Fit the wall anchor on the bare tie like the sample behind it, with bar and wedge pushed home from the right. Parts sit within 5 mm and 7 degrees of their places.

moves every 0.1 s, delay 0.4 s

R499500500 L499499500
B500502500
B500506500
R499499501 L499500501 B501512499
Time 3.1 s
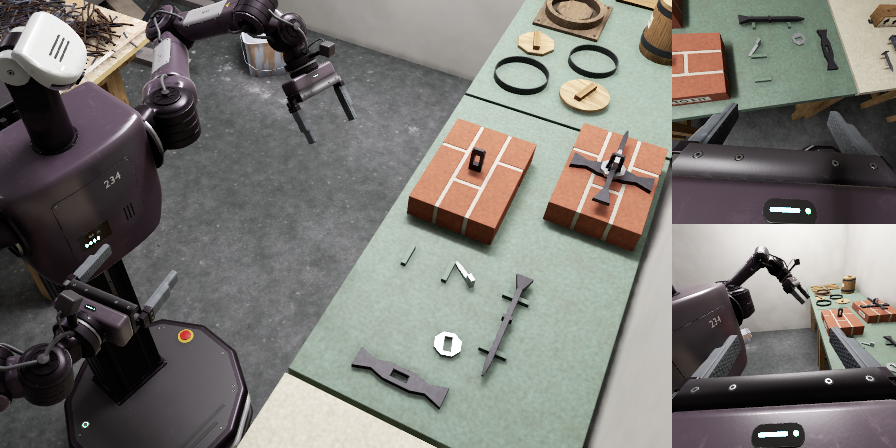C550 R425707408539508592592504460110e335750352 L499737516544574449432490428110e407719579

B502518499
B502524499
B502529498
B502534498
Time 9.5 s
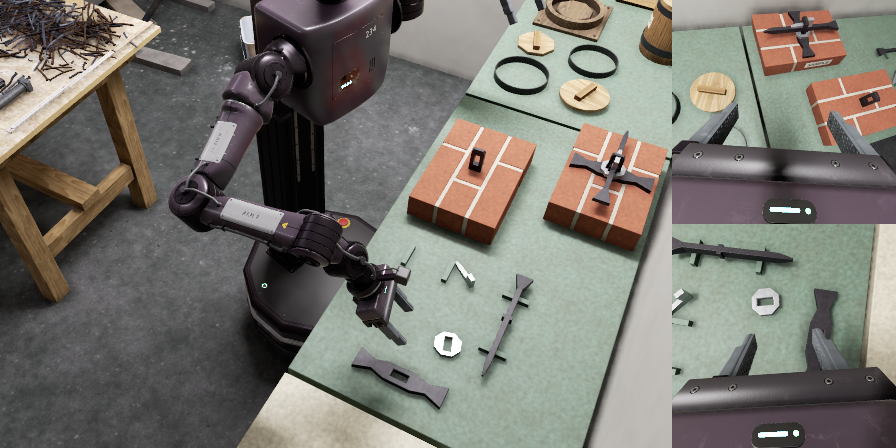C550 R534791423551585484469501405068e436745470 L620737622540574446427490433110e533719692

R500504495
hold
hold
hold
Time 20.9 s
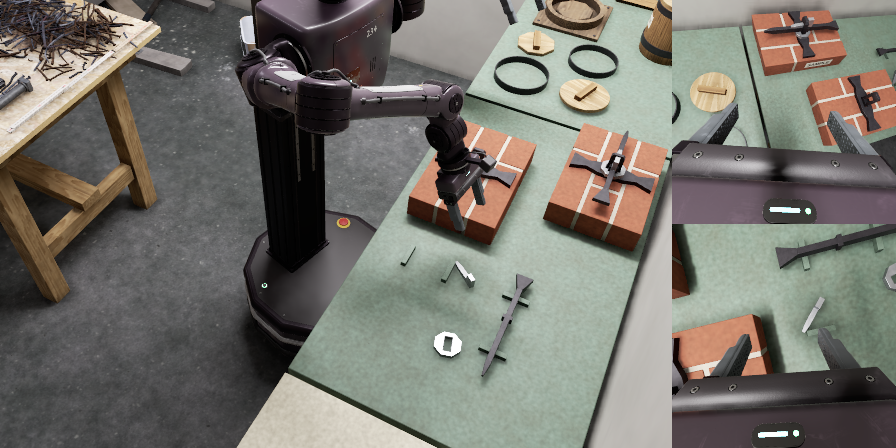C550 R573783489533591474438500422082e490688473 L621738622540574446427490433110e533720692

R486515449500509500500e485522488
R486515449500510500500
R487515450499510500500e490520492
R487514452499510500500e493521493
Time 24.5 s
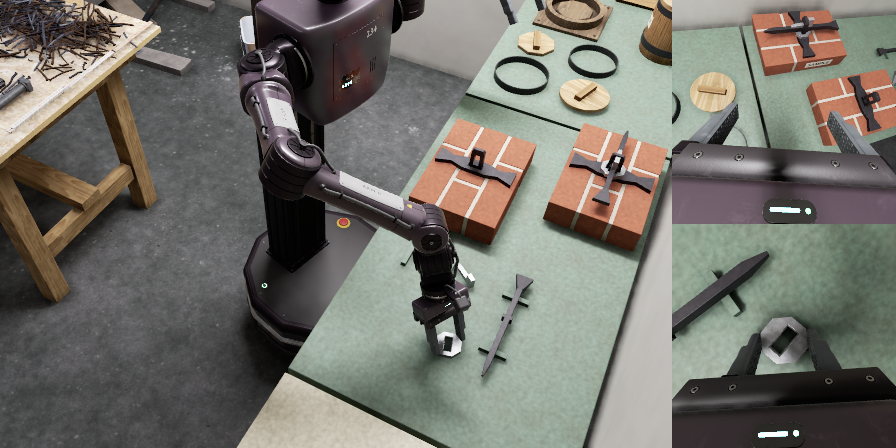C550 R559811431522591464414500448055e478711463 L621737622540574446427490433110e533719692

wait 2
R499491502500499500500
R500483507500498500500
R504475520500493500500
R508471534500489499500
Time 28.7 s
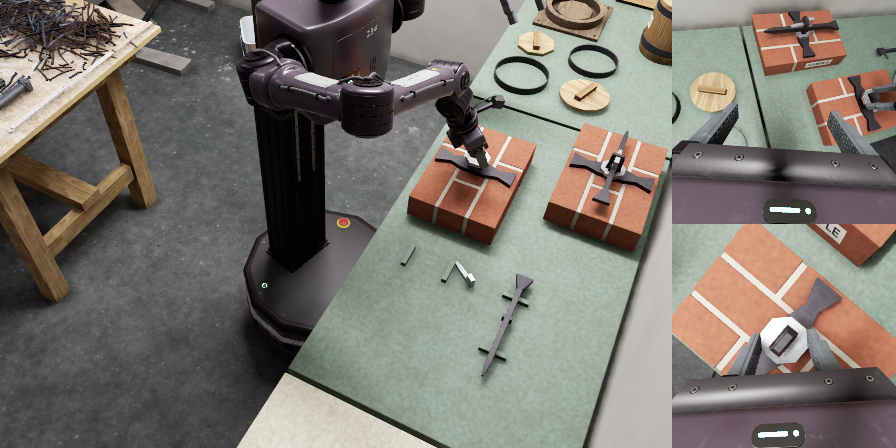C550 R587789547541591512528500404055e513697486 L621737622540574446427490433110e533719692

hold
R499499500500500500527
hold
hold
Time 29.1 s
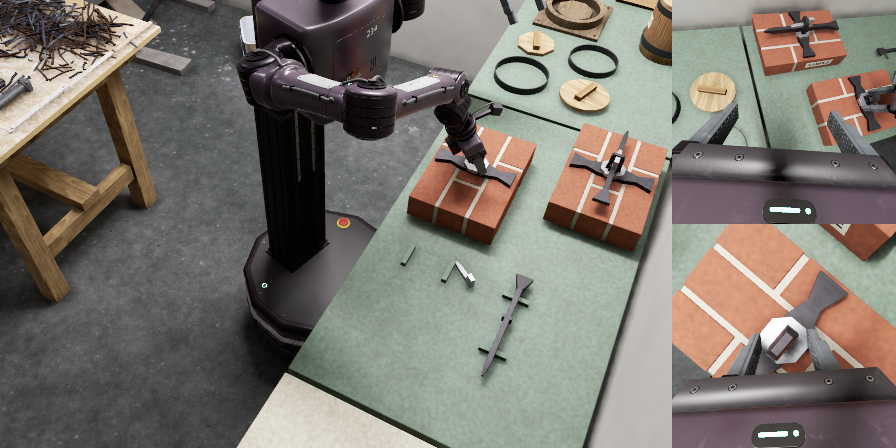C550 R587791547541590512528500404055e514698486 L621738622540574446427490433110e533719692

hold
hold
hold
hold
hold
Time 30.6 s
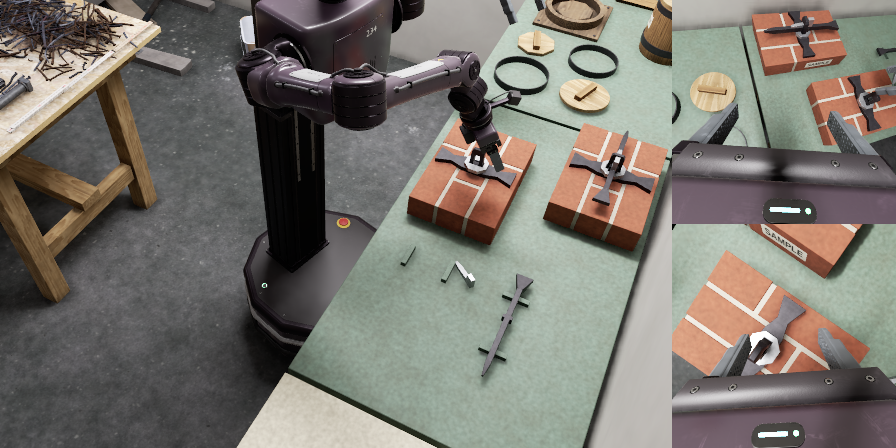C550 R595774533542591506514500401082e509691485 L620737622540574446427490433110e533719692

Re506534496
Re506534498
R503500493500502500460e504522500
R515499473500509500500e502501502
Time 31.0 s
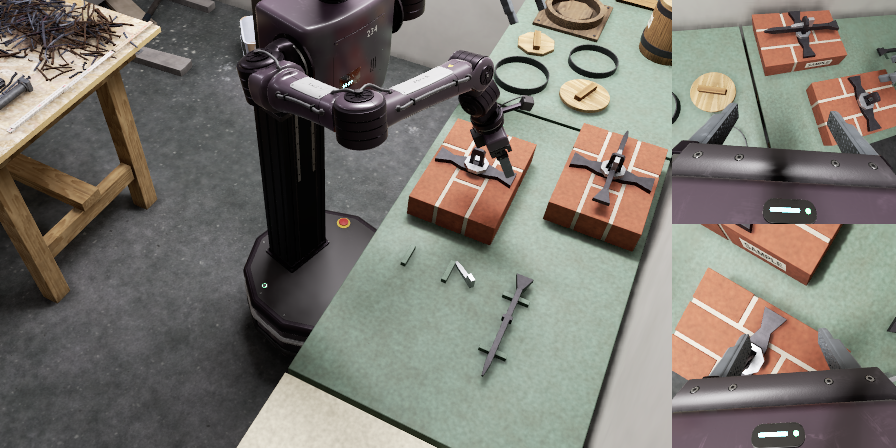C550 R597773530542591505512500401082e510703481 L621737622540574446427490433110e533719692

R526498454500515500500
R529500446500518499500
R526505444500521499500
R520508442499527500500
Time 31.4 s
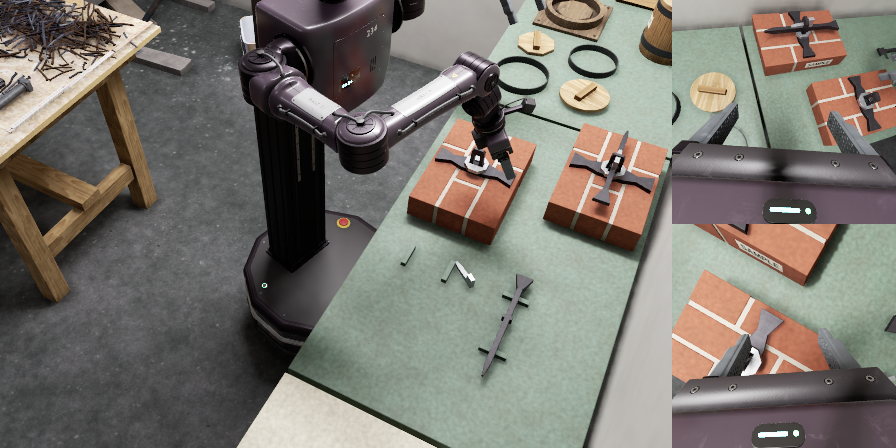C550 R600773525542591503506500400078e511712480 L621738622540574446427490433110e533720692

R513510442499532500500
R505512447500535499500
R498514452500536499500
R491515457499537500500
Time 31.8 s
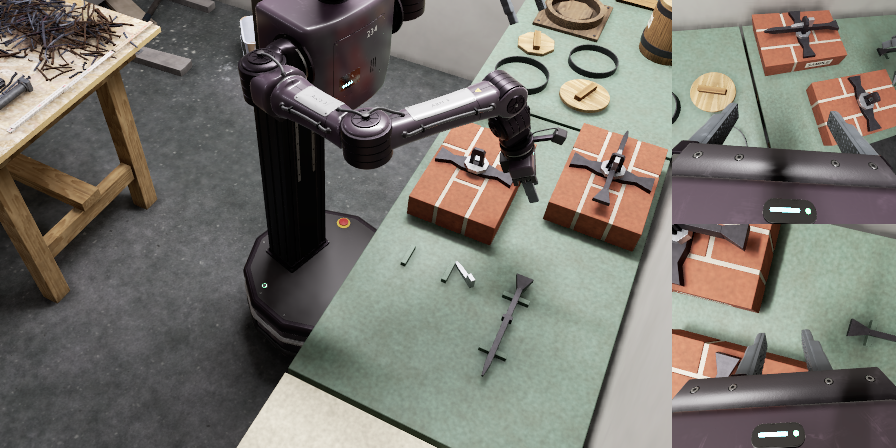C550 R612775500540591489473500404042e514711483 L621738622540574446427490433110e533720692

R486515462499537500500
R483515467499537500500
R482514471500535500500
R483512478500528500500
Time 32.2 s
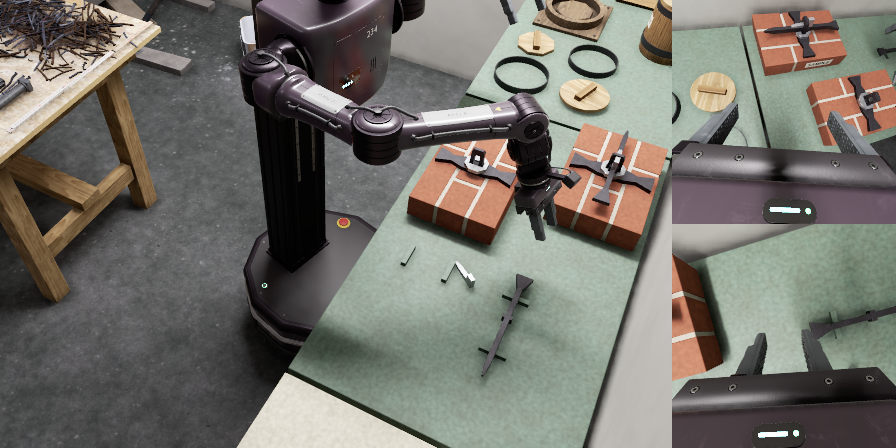C550 R612781478529591469427500432042e520714489 L621737622540574446427490433110e533720692

R484511482499523500500
R487508484499521499500
R494501486499517497500
R493502491500512499500e513504530
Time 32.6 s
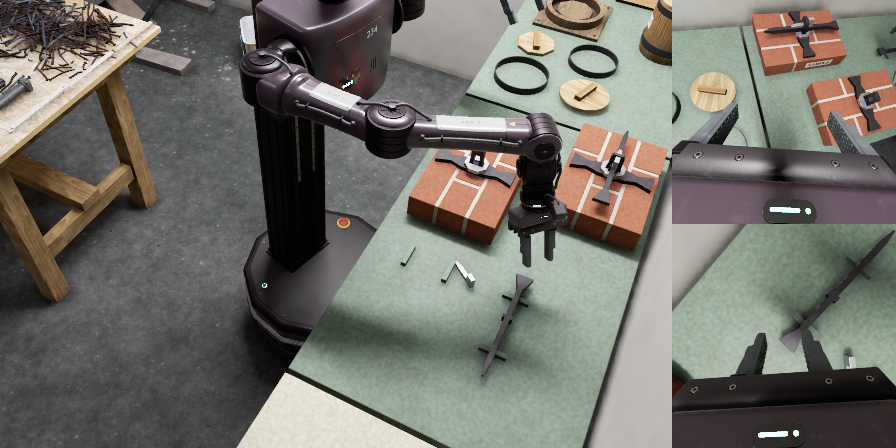C550 R605788465510591459403500477042e526718497 L621738622540574446427490433110e533720692

R489507494500510501500e505504512
R488507493500510502500e498503494
R489505492501510502500e496503487
R487504492501512502500e494505486
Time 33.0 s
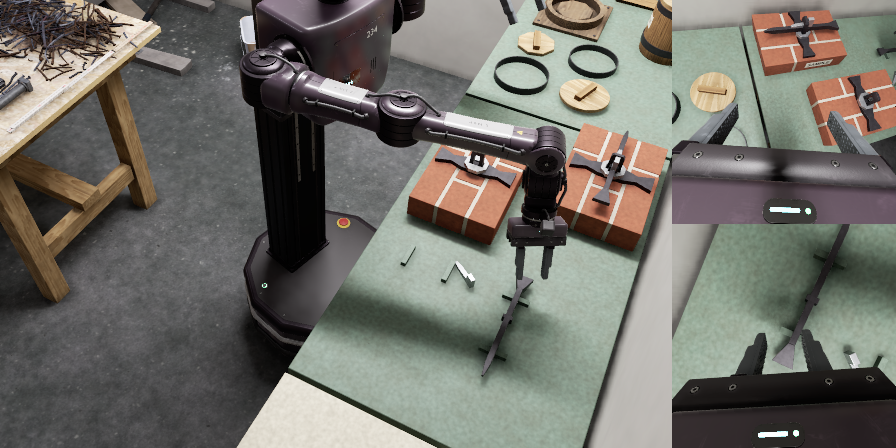C550 R602791459501591458400502502042e532720509 L621738623540574446427490433110e533719692

R489504493500511501500e495506490
R492504491499512499500e497506493
R489506488499517499500e496508492
R487507486500520500500e495510492
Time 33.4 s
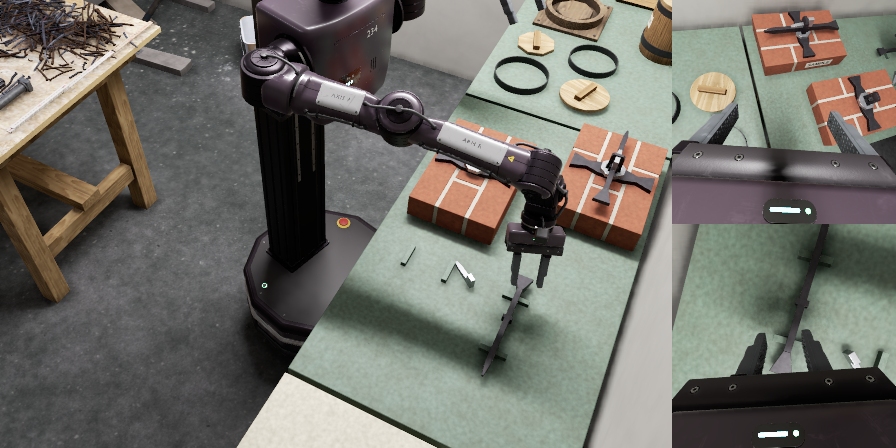C550 R599794456492591459402500517042e530722505 L621737622540574446427490433110e533719692

R489506489500515500500e496510493
R492503494500509500500e497507497
Re498505499
hold
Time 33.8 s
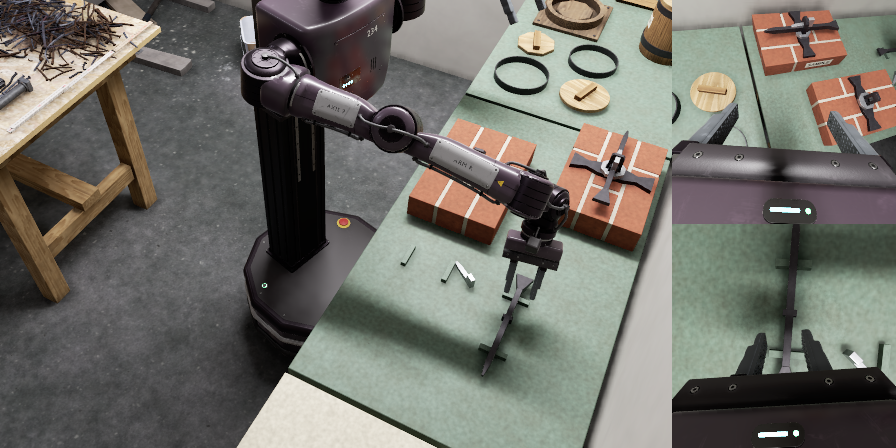C550 R595797451483591461409500541042e528725502 L621738623540574446427490433110e533720692

R498499501
hold
hold
hold
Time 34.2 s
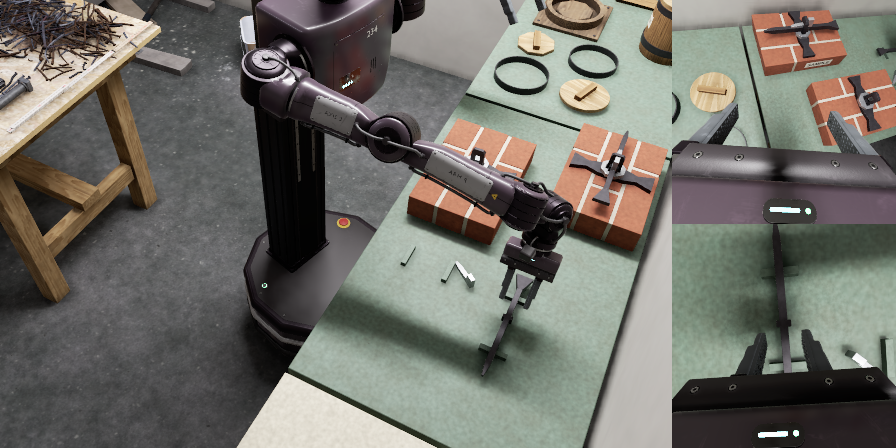C550 R594798450479591463412499548042e527727501 L621738622540574446427490433110e533720692

hold
R497498501
hold
R497499500
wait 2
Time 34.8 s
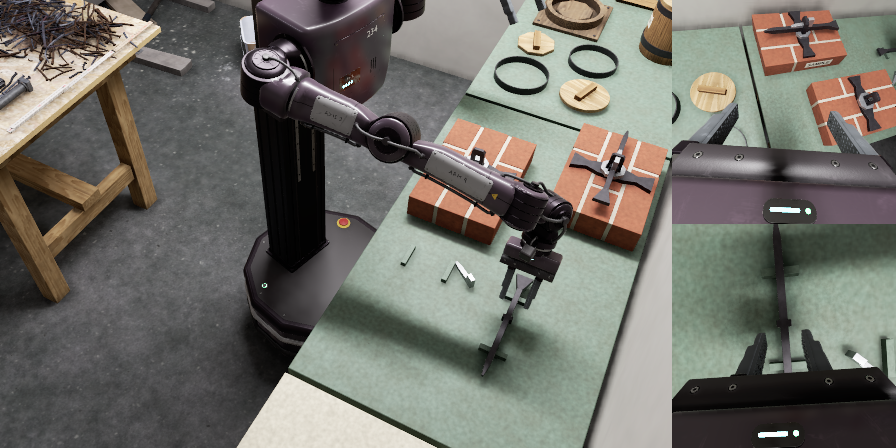C550 R594798450479591463412500548042e527727501 L621738622540574446427490433110e533720692

R497505500500500499500
R497511500e497512498
R497516500e495519497
R497518500e495519498
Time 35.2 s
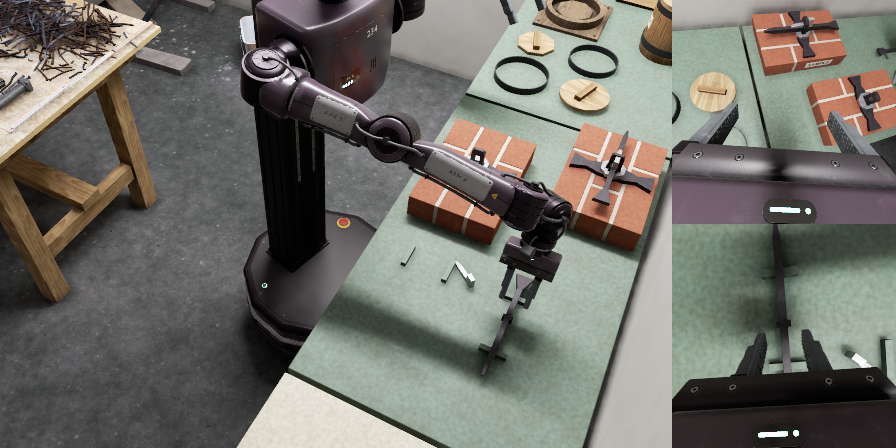C550 R593798450479591463412500548042e527727500 L621738622540574446427490433110e533720692

R497515500e496516499
R498511500500499500460e497512500
R498507501500499500460e498509500
R498503501500500499460e498506500
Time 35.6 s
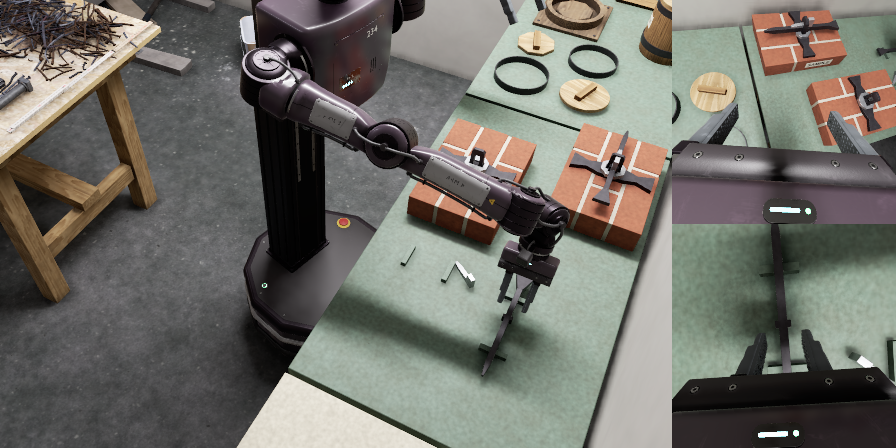C550 R593803449480591463412500548042e526733499 L621737622540574446427490433110e533719692

R498501501500500499465
hold
hold
hold
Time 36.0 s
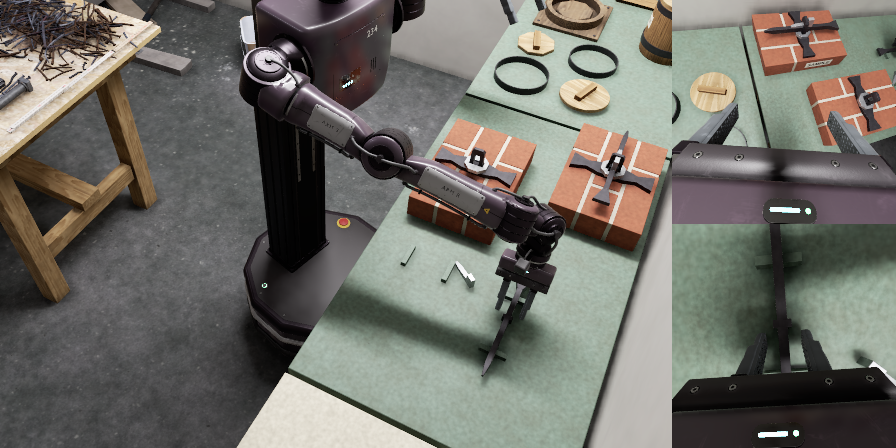C550 R593808449480591463412500547028e524738499 L621738622540574446427490433110e533720692

hold
R498492501e498504498
R499484501500497500500e495507495
R501476502499489500500e492510493
R503473505499480500500e492508493
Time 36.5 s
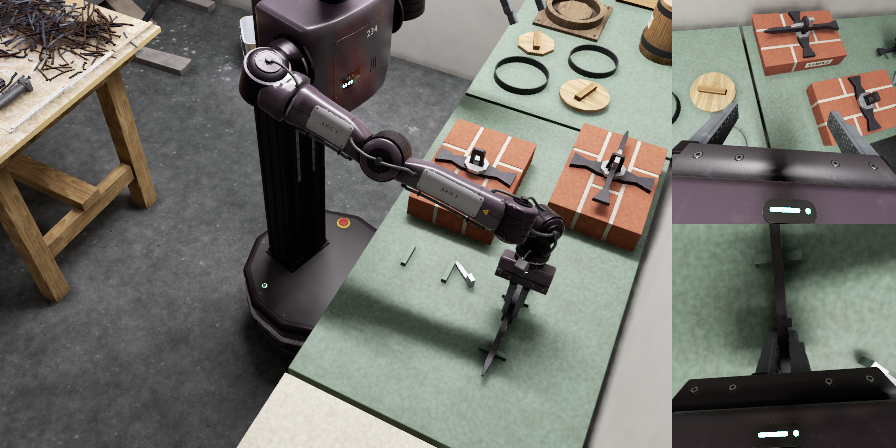C550 R593808449481591463412501547012e524738499 L621738622540574446427490433110e533719692

R506477507500473500500e493507494
R509483509500468500500
R510488510500465501500
R510490510499465500500
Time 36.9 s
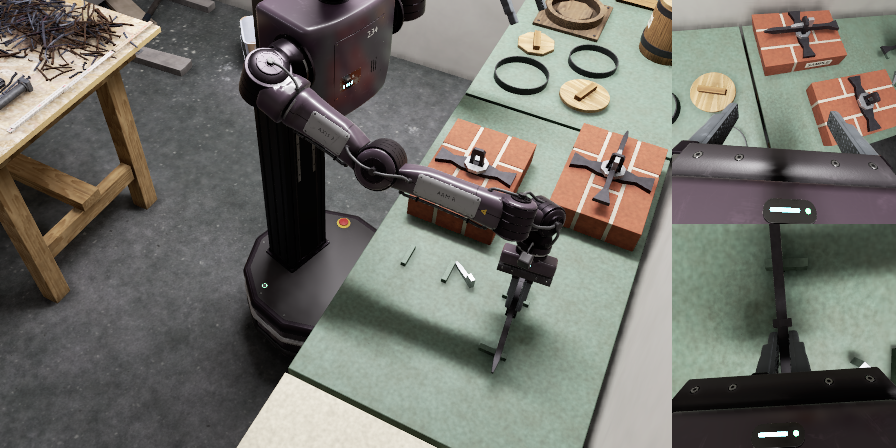C550 R595800450487591460405501532011e520743496 L621737622540574446427490433110e533720692

R508493509499466500500
R506495511500467500500
R504494513500467500500
R501494516500466500500
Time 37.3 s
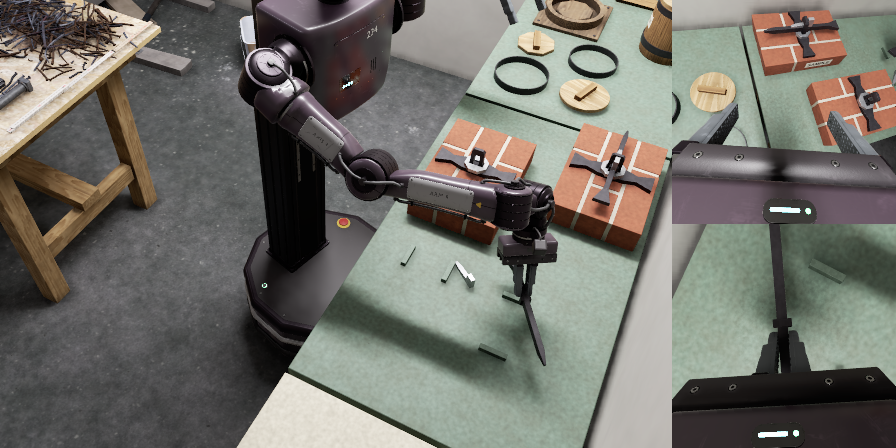C550 R600795454509591459402501480011e516747492 L621738622540574446427490433110e533720692

R497494518500465500500
R493494520500465499500
R489494522500465499500
R485494524500465499500e479498484
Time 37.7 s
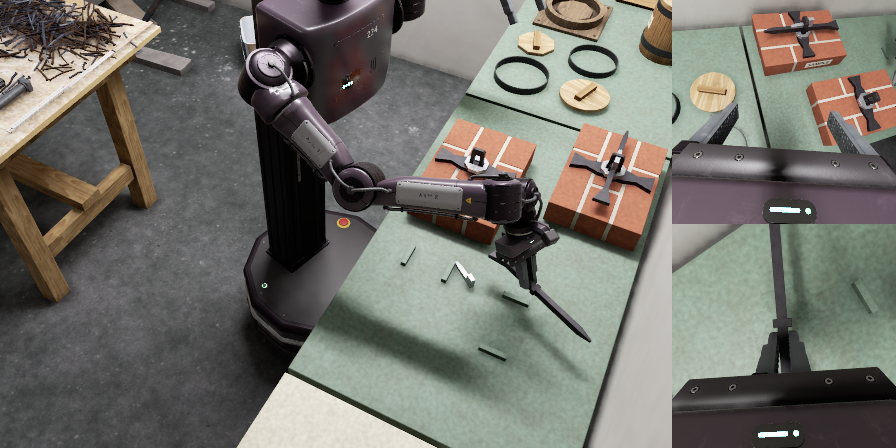C550 R602794460528591469426500433011e509750487 L621738622540574446427490433110e533720692

R481493525500465499500e476489478
R476493527500465500500e475485477
R472494530500465500500e474485479
R469494532500465499500e474484481
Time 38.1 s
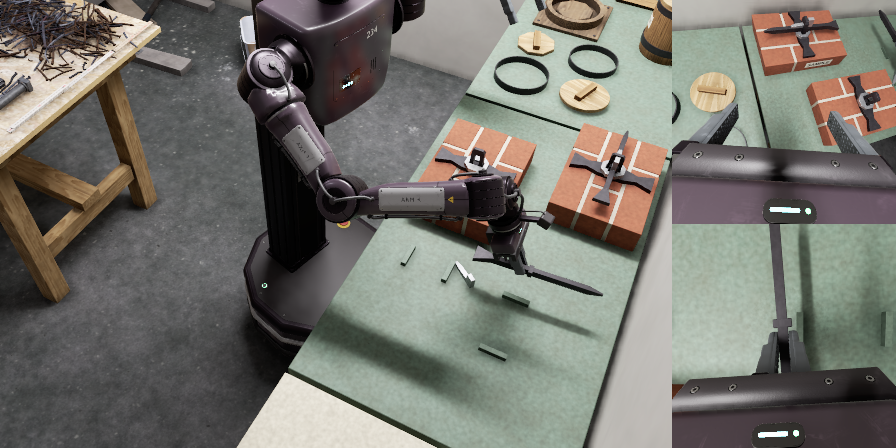C550 R598792470541591489472500404011e500752480 L621737622540574446427490433110e533719692

R466494533500465499500e475483483
R464493533501465500500e478478484
R464494532501466500500e482474486
R465494530500467500500e485474489
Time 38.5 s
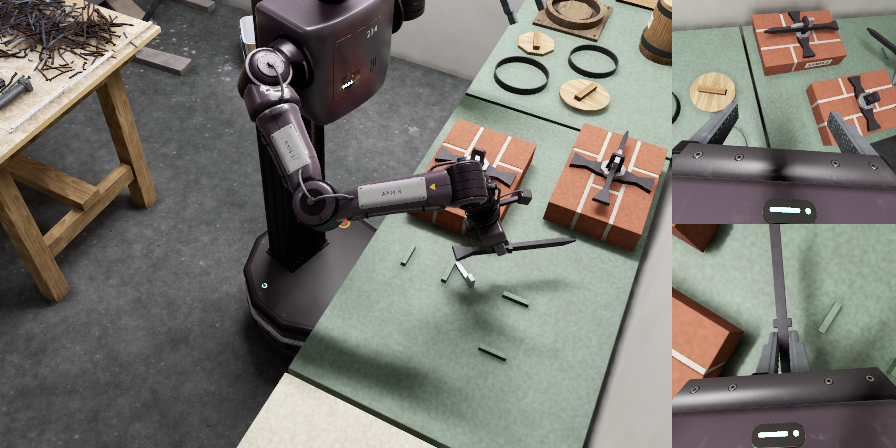C550 R586791483541591511527500404011e488746471 L621737622540574446427490433110e533719692

R470494526500471499500e490476492
R476494521501477499500e494477494
R484495514501485500500e497485497
R490496507500492500500e499489498
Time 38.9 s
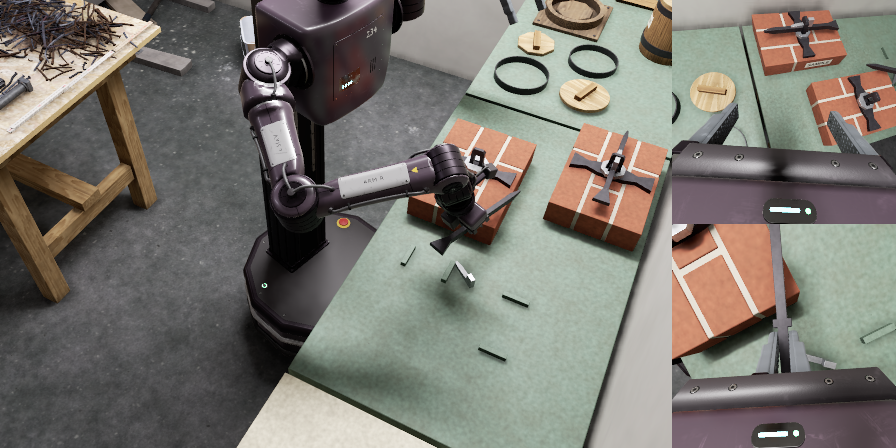C550 R571789498529591530573500431011e479736465 L621737622540574446427490433110e533719692

R495497503500496499500
hold
hold
R500498500501501500500
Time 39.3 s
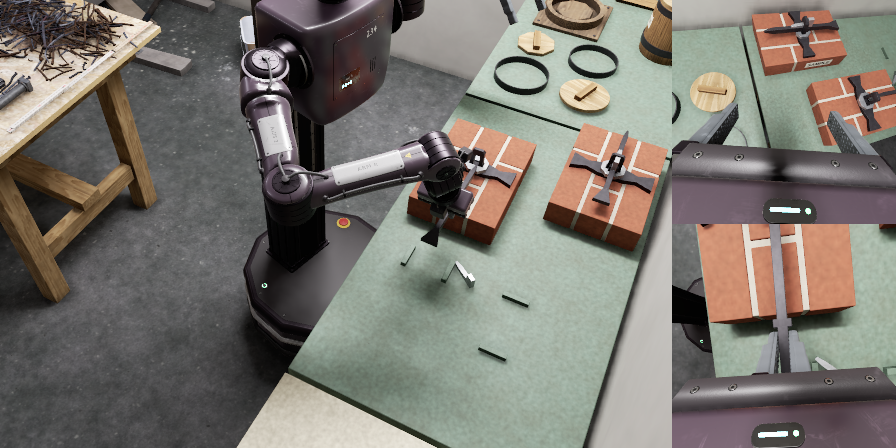C550 R563788505520591537588500452011e478728463 L621738622540574446427490433110e533720692

hold
R499498500
hold
hold
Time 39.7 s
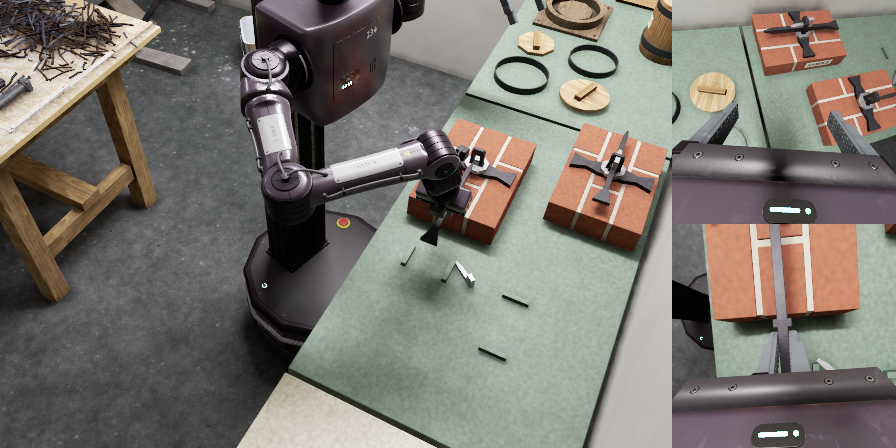C550 R563788505520591537588500453011e477728463 L621737622540574446427490433110e533720692

hold
R499498499
hold
R499498500
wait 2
R501498504
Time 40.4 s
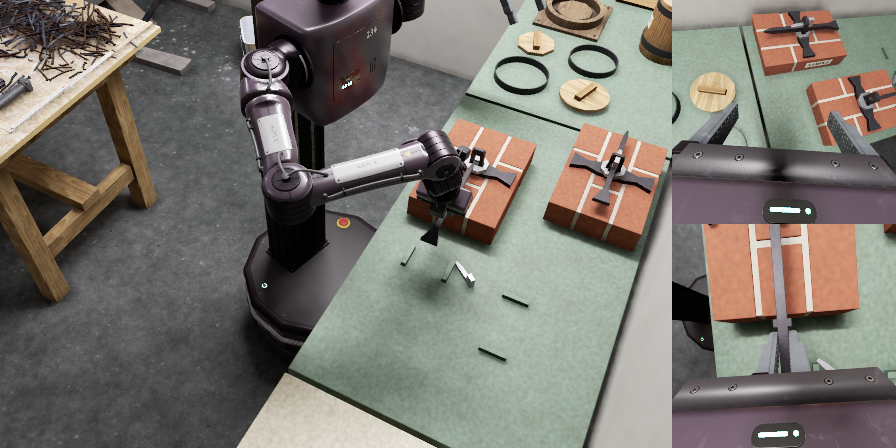C550 R563788504520591537588500453011e477728463 L621738622540574446427490433110e533720692

R504499508501500499500e506497501
R506499512e508491501
R507499514e512488501
R507498516e511490502
R507498517e512495503
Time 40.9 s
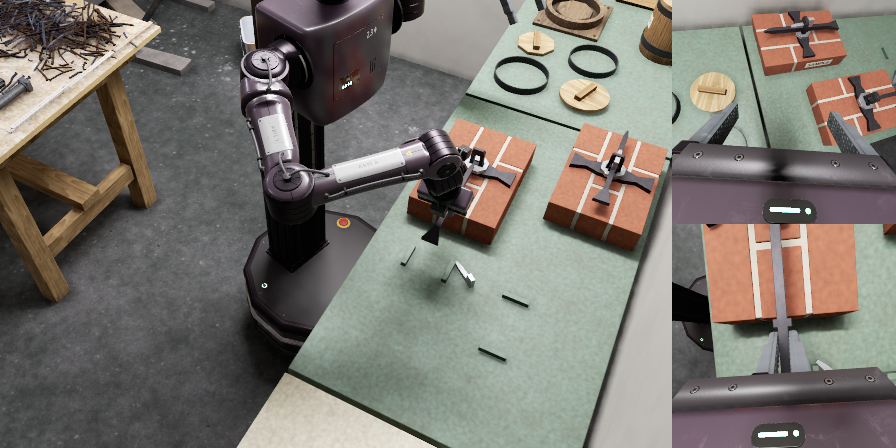C550 R564788506520591537588500453011e479728463 L621737622540574446427490433110e533720692

R509498520e518498504
R512499524e521495506
R514498529e523491508
R515498532e526494510
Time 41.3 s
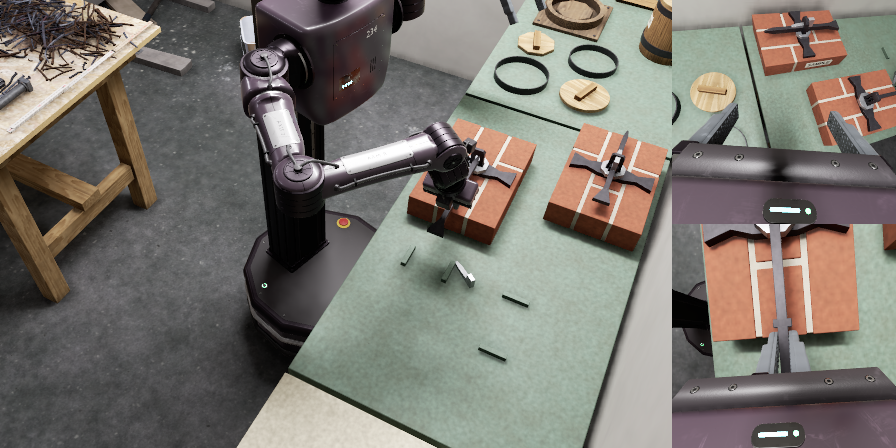C550 R568788513520590538588500453011e484724464 L621737622540574446427490433110e533719692

R515499532
R515498530
R513498525
R509498520
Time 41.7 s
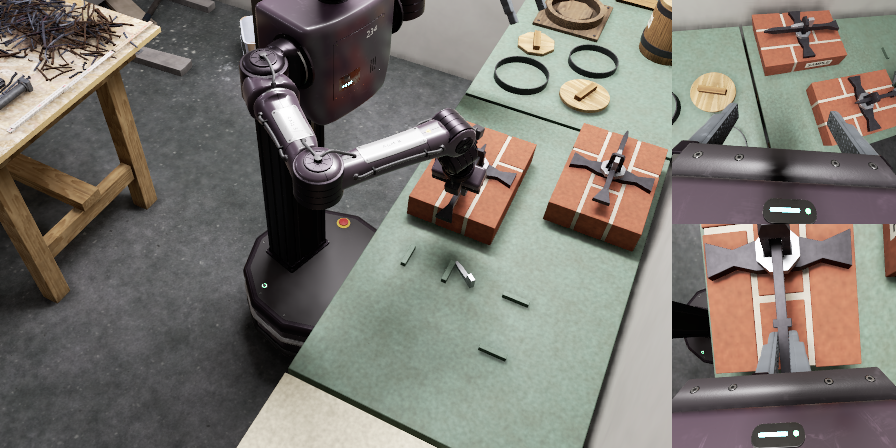C550 R575789525520591537588500453011e494721468 L621738622540574446427490433110e533719692

R505498514
R504498509
R503499507
R501499505
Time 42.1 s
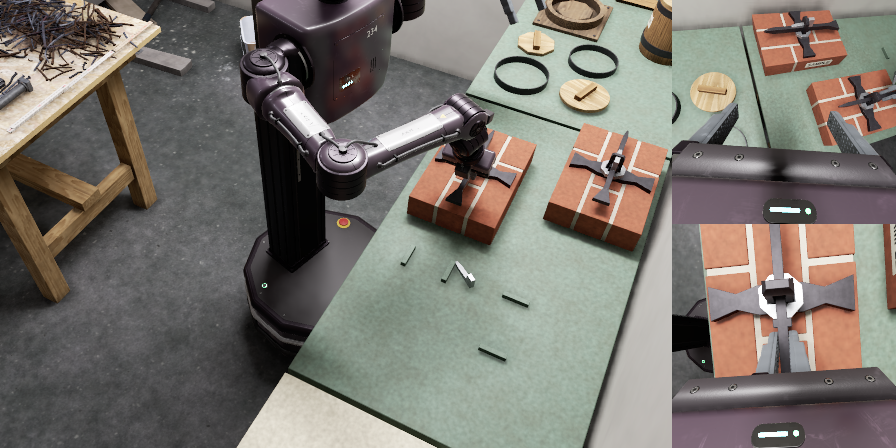C550 R581789537520591537588500453011e503722473 L621738622540574446427490433110e533720692

R500498503
hold
hold
hold
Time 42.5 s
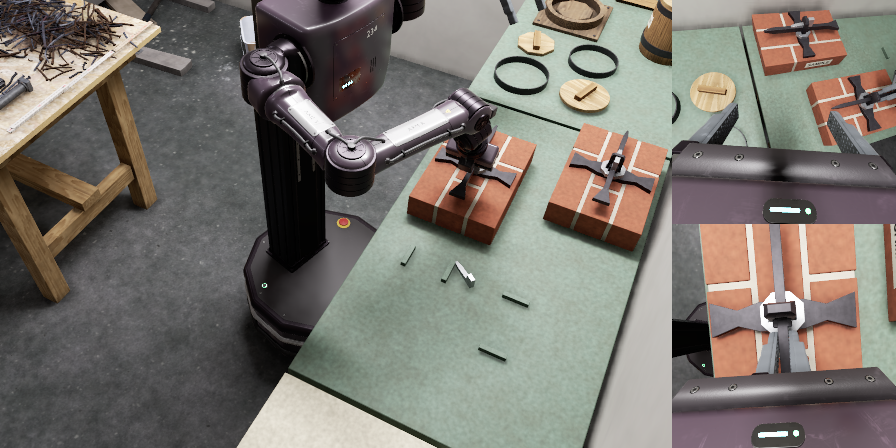C550 R583789540520591537588500453012e506722475 L621738622540574446427490433110e533720692

R499499502501499499530
hold
R499499501
hold
R498499500500500500500
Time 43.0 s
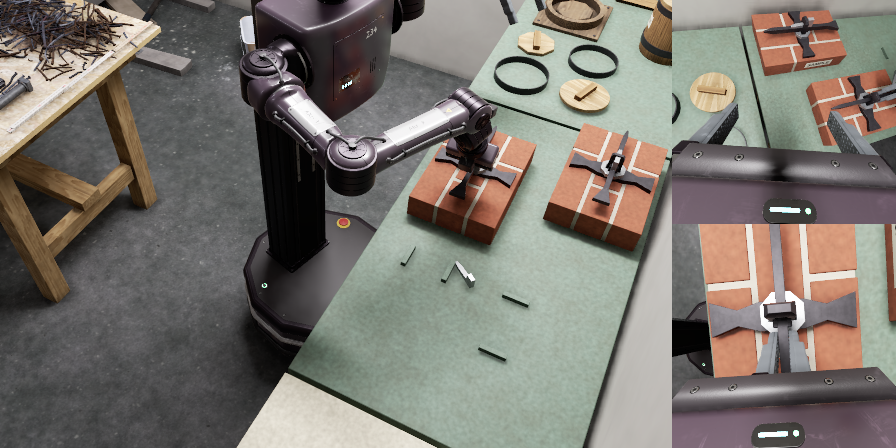C550 R583789540520591537588500453011e506722475 L621737622540574446427490433110e533720692

hold
hold
hold
hold
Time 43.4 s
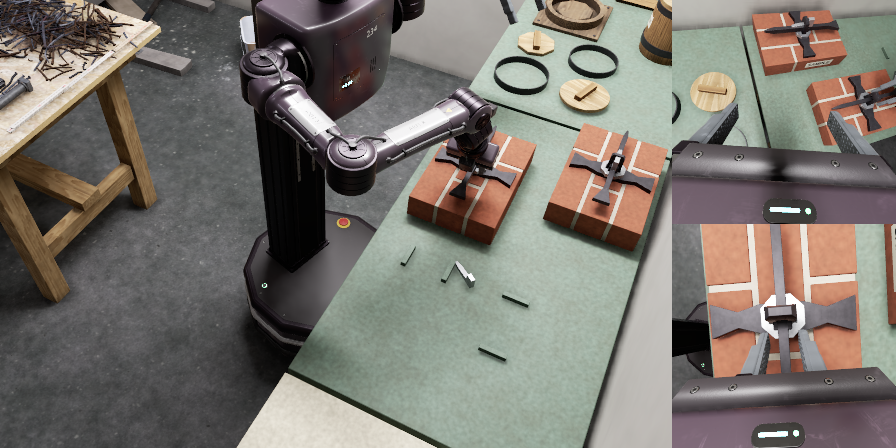C550 R583789541520591538588500453042e506722475 L621738623540574446427490432110e533720692

hold
R498492500500501500500 L501499493500501500460
R496483497500502500500 L504500483501501500460
R488476488500506500500 L507502468502502501460
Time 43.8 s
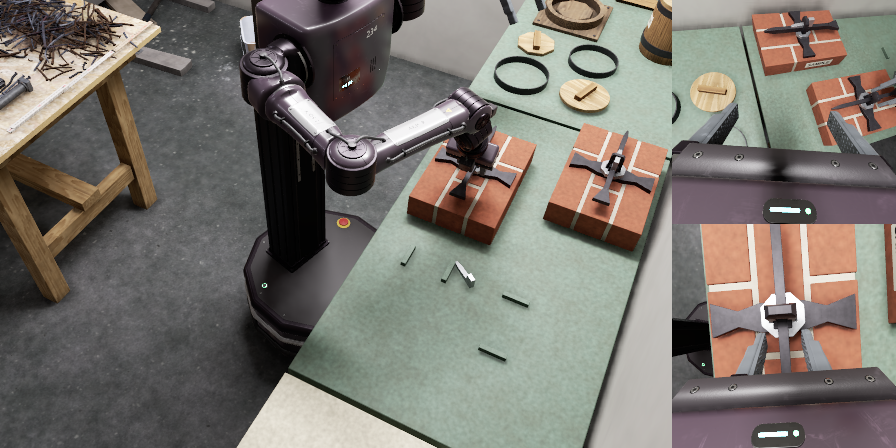C550 R583789540520590538588500453041e506722475 L621738622540574446427490433110e533720692

R478473479500511500500 L508503456503504501500
R471475471500515500500e462481479 L504505449504504501460
R467481468500518500500e456482480 L500509447504504501460
R465486467500518500500 L496512448503504501471
R465488467500518500500 L493514449503504501500
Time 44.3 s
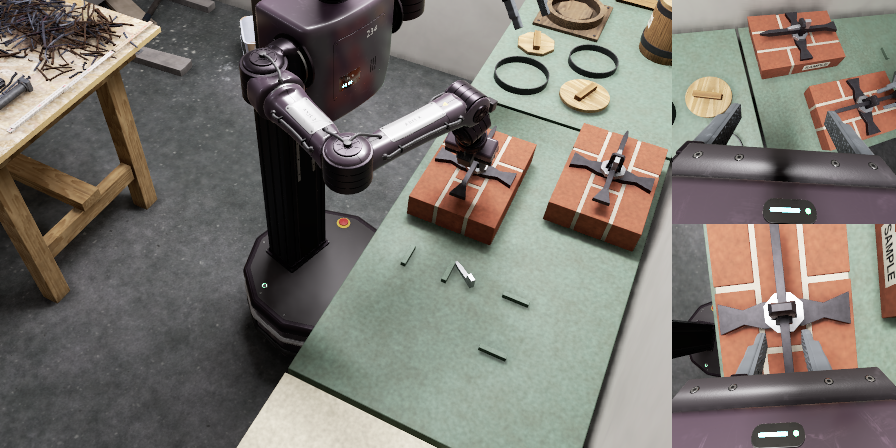C550 R579781537523591536585500447041e499719471 L624739612537576446425490435088e547715692

R465490466500518500500 L491515450503504501500
R465492466500518500500 L489516450503504501500
R465494466500518501500 L487517451502504501500
R466495466500518500500 L485518452502504501500
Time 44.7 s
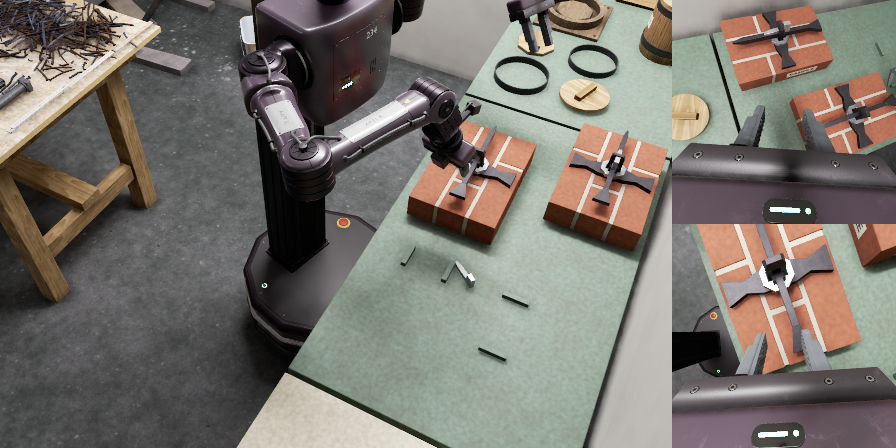C550 R565773522532590529568500427041e478714463 L624743589532579448421492439038e571712685

R465495466500518500500 L483519452503503500500e548517448
R464495466500518500500 L481520452503503500500e542513444
R465496466500518500500 L481520453503504500500e533507445
R465496466500519501500 L480520454503504500500
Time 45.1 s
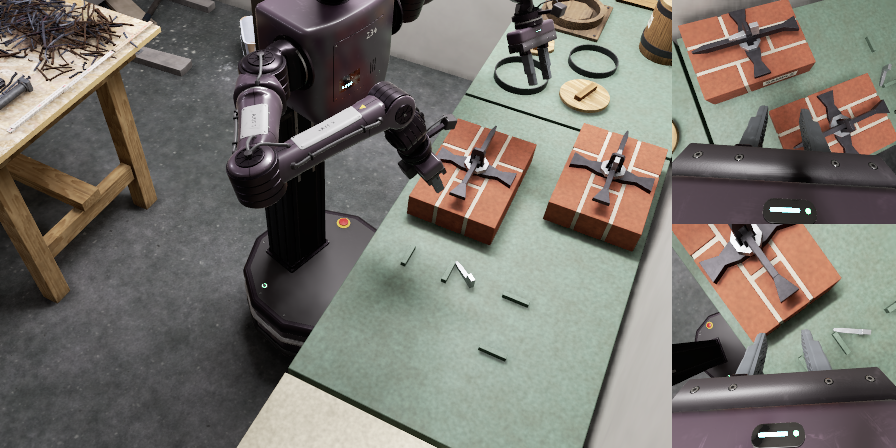C550 R550770507538590519545500410041e455715461 L619751567527582450418493444038e595717668

R465495466500519501500 L479520455503503501500
R465495466500518500500 L479522455502503501500e515486450
R464496467500518500500 L479521456502504500500e509475452
R464495467500518500500 L479520457502503500500e505477449
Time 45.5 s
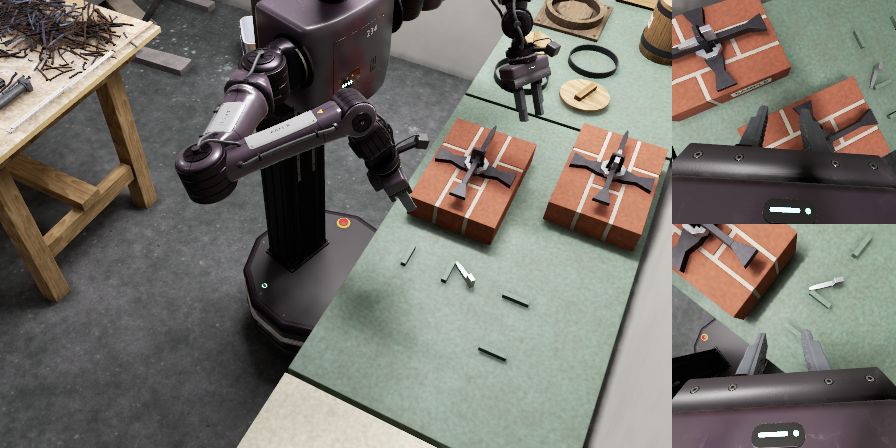C550 R535769492542590507517500402041e434715467 L612761545524585453415495448038e610721643

R466495469500517500500 L478522456502503501500e501481448
R470496471500515501500 L479522456502504501500e497486448
R478498479500512501500 L480522457502504500500e493495446
R487498488499507500500 L480522456502503500500
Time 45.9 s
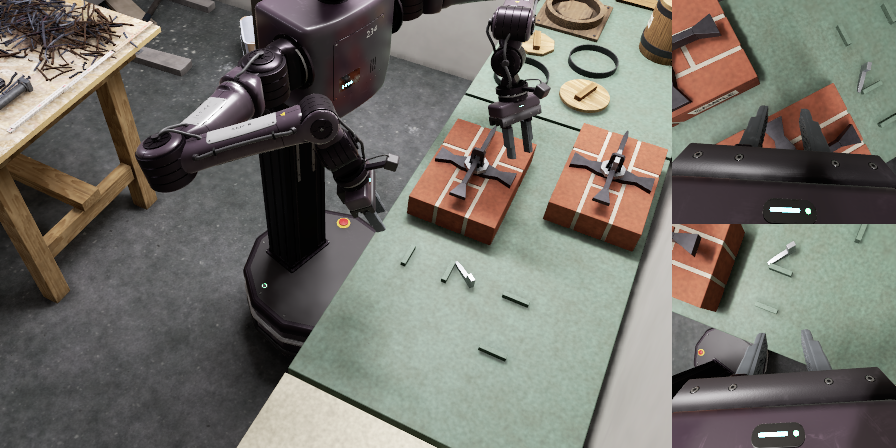C550 R519767477542590495489500401041e416717477 L603770525521587455412497452038e615714621

R494498495499503500500 L479522456502503501500
L478521457502503501500
L479521458502504501500
R500499502500500500500 L479521457502504501500
